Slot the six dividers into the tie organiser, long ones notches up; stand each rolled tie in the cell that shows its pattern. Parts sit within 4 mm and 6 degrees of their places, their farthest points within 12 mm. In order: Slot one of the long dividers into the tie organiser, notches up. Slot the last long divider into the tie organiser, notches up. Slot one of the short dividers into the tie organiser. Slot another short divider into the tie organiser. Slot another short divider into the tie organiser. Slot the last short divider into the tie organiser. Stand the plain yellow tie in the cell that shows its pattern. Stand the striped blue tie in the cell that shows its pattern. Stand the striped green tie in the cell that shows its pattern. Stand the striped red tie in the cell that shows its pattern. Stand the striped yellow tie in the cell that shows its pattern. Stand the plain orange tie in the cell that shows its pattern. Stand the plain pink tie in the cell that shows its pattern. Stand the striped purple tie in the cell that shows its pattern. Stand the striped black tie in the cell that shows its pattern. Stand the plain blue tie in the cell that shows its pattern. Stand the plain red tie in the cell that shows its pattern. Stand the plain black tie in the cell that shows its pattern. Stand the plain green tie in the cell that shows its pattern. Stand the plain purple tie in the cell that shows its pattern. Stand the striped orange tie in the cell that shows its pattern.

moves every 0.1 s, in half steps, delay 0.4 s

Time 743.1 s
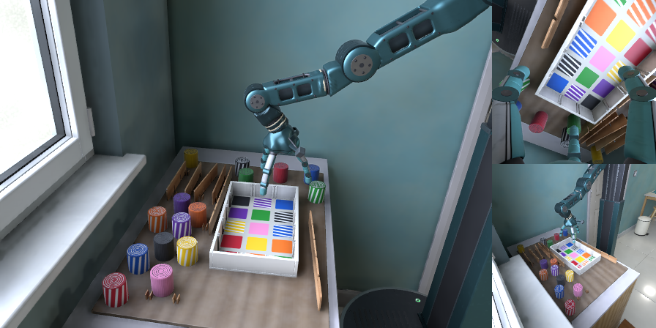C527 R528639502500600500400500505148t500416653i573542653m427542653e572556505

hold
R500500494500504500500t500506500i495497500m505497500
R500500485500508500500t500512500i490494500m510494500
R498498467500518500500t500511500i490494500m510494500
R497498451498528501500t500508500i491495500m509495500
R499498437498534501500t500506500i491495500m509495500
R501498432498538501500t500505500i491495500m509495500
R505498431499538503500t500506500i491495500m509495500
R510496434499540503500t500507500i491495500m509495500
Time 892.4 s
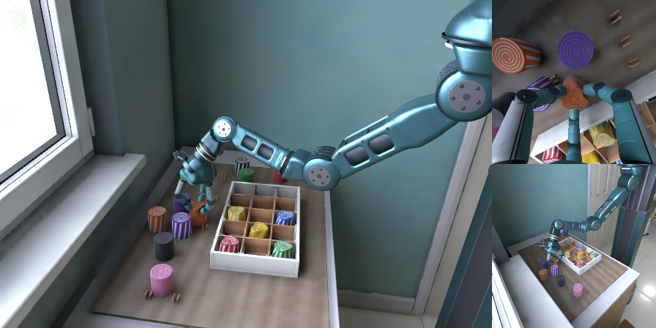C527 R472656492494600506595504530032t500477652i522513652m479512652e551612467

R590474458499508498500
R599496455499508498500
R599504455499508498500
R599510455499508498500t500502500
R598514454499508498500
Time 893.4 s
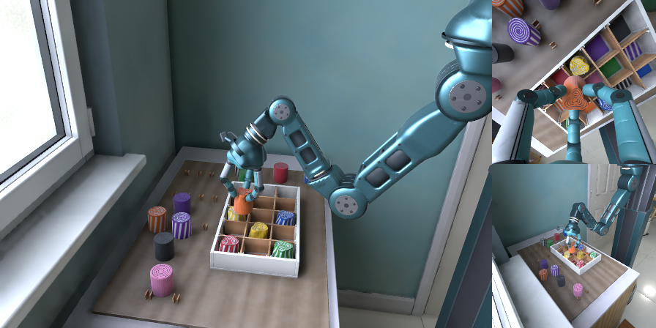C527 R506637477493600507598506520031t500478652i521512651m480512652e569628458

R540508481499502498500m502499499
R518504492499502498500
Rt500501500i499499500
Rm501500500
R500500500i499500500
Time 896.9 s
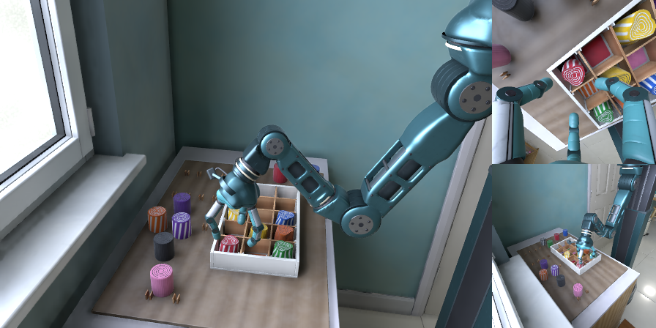C527 R497647448498600504596501529077t500453653i540523653m459523653e569630446

R404520451498488501500
R412518455498488501500
R433512467498490501500
R457508478
R480506492499498503500
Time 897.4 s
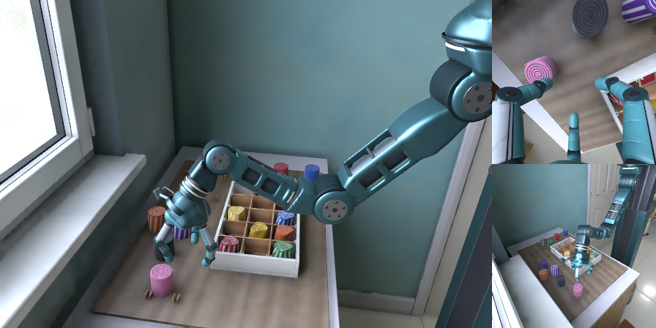C527 R471651434500600501592499540077t500453653i540523653m459523653e551618441

hold
R499500503
hold
hold
R498518501t500503500i497499500m503499500
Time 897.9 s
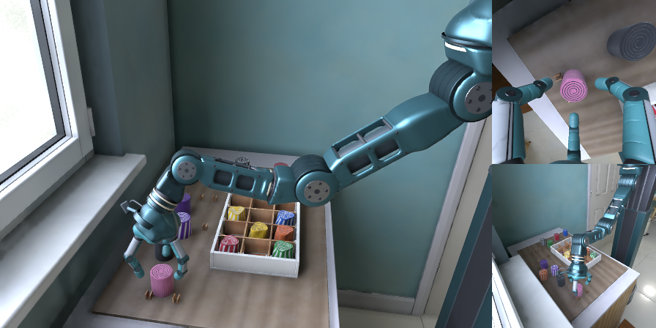C527 R458654427501600500589499545077t500453653i540523653m459523653e539604438

R498532501t500509500i493496500m507496500
R500526500t500512500i489494500m510494500
R500512500t500513500i489494500m511494500
Rt500513500i489494500m511494500
Rt500506500i490494500m510494500
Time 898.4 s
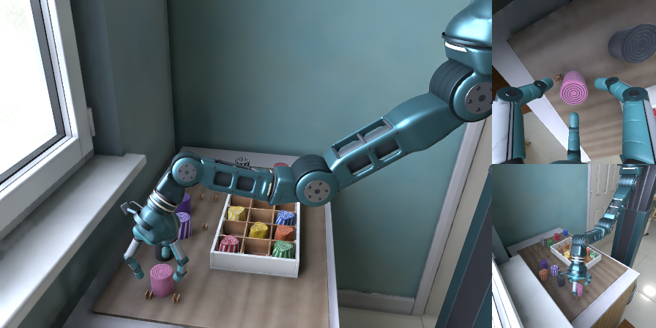C527 R458656427500600500589500545074t500455653i539523653m461523653e539604438

Rt500506500i495497500m505497500
R500500500t500502499i498499499m502499499
Rt500506498i495497498m505497498
Ri494497498
hold
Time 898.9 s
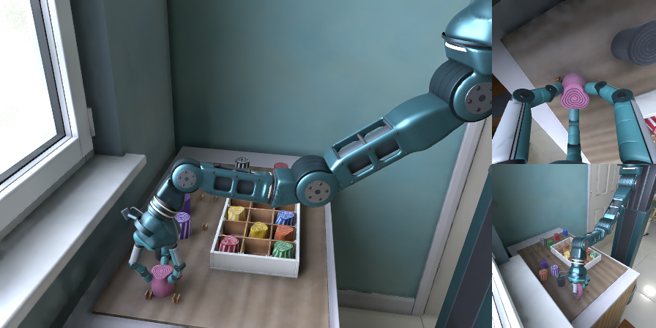C527 R458659427500600500589500545040t500471653i524514653m475514653e539605438

hold
R500484500
R500464500m503498499
R500434500t500503500
R503414503
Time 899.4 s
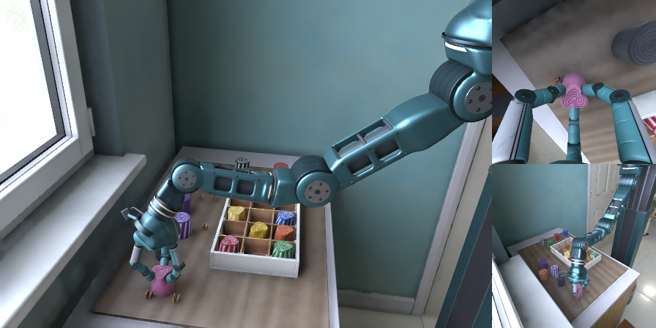C527 R458659427500600500589500545033t500476652i521512652m478513652e539605438

R522412522500504500500i497498499
R544428545499508498500t500503499m503498499
R565454563499510498500t500502499
R576476574499512498500i498499500m502499500
R583494580499514498500t500501500i499499500m501500500
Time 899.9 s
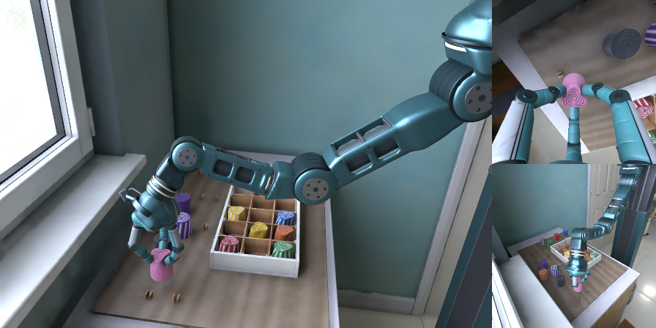C527 R458644428499600500589500545030t500477652i520512652m479512652e538603438

R583502580499514498500
R583508580499514498500
R583510580501514497500t500501500
R583512580501514497500
R581514581499514498500i499500500
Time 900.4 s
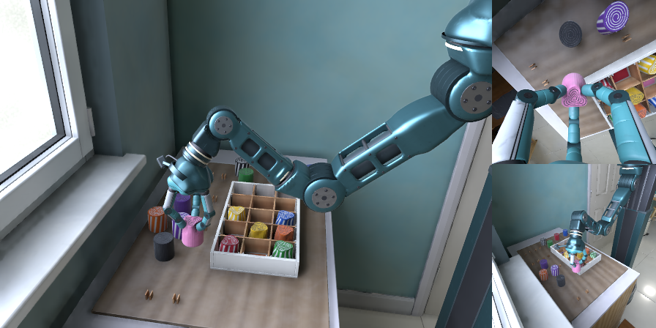C527 R476635445499600500594501535030t500477652i520512652m479512652e547613446

R581516581499514498500
R580514579501512497500
R576514574501512497500
R570512568500512500500
R553510552500510500500
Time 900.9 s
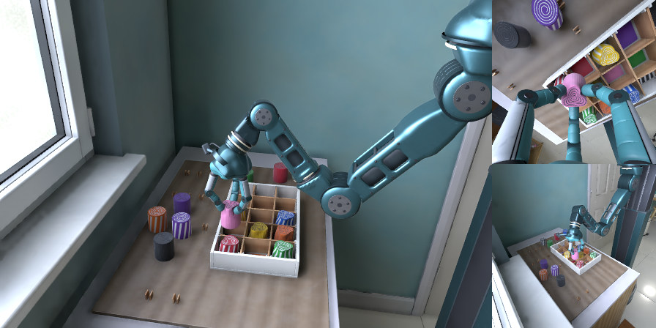C527 R498638466499600499597501523030t500477653i520512653m479512652e561624455

R534506535
R516502516501502497500
hold
hold
R500500500
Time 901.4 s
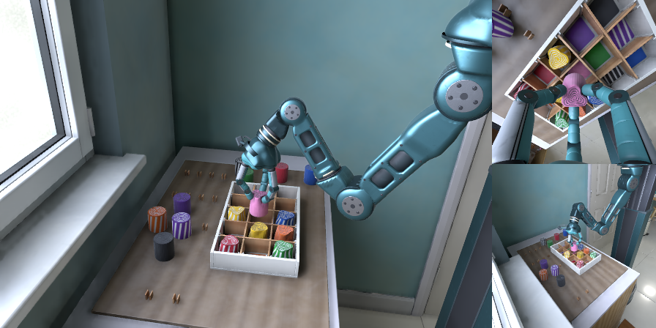C527 R515641483499600499599501513030t500477653i521512653m479512652e573629462

hold
R500506500
R498514501
R498528501
R499546503
